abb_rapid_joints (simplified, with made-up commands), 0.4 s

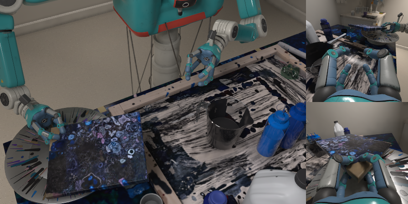R joints 10 99 -64 87 63 59 171, 416 -586 120, 92 38 -8, 15 -54 -83, 19, tips 0 -13 120, 15 0 121, 0 19 122, -19 0 122. L joints 37 7 -48 108 -158 46 -30, 422 -147 160, 45 -85 -26, -50 -49 71, 48, tips 0 31 123, 31 0 123, 0 -31 123, -30 0 123. Torso joints 410. Camera 994 -601 799, -61 32 -73, 47 88 0
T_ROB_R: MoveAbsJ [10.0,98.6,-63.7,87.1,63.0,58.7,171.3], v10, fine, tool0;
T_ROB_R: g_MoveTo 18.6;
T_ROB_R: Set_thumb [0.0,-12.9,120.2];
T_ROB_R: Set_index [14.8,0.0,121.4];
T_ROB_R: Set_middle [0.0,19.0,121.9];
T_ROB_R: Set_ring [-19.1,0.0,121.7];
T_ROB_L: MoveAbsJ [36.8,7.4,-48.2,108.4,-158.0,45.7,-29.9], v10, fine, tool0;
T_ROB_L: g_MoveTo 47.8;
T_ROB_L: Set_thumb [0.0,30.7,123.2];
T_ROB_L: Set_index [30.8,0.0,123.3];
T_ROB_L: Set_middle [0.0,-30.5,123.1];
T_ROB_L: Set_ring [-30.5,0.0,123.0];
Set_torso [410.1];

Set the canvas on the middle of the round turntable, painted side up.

T_ROB_R: MoveAbsJ [37.4,99.9,-101.4,82.8,68.5,69.6,172.4], v400, fine, tool0;
T_ROB_R: g_MoveTo 4.0;
T_ROB_R: Set_thumb [0.0,7.9,105.1];
T_ROB_R: Set_index [-16.6,0.0,96.7];
T_ROB_R: Set_middle [0.0,-14.8,97.7];
T_ROB_R: Set_ring [13.1,0.0,98.6];
T_ROB_L: MoveAbsJ [36.3,9.5,-47.6,110.7,-156.7,46.2,-30.0], v40, fine, tool0;
T_ROB_L: g_MoveTo 48.2;
T_ROB_L: Set_thumb [0.0,31.0,123.3];
T_ROB_L: Set_index [30.7,0.0,123.4];
T_ROB_L: Set_middle [0.0,-30.7,123.1];
T_ROB_L: Set_ring [-30.1,0.0,123.0];
